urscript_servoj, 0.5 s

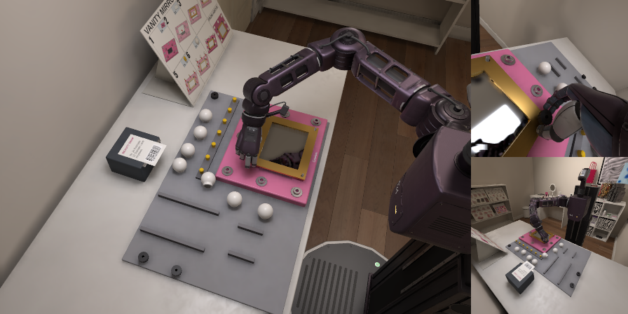R joints 92 40 -105 91 118 -58 -58, 486 -91 65, 1 -11 -99, -12 99 -11, 28, tips 12 19 105, 20 59 106, 6 59 105, -8 34 55, -17 33 50. Torso joints 599. Base. Camera 369 517 943, 15 -55 -82, -95 -32 4
servoj([1.6075, 0.7050, -1.8258, 1.5850, 2.0571, -1.0084, -1.0041])
rq_move(167)
set_thumb([0.012, 0.019, 0.105])
set_index([0.020, 0.059, 0.106])
set_middle([0.006, 0.059, 0.105])
set_ring([-0.008, 0.034, 0.055])
set_little([-0.017, 0.033, 0.050])
set_torso([0.599])
set_base([0.000, 0.000, 0.0000])

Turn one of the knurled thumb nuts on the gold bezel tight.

servoj([1.5785, 0.5367, -1.8016, 1.3353, 2.1810, -1.3845, -1.6775])
rq_move(168)
set_ring([-0.008, 0.033, 0.055])
set_little([-0.017, 0.032, 0.049])
set_torso([0.601])
set_base([0.000, 0.000, 0.0001])
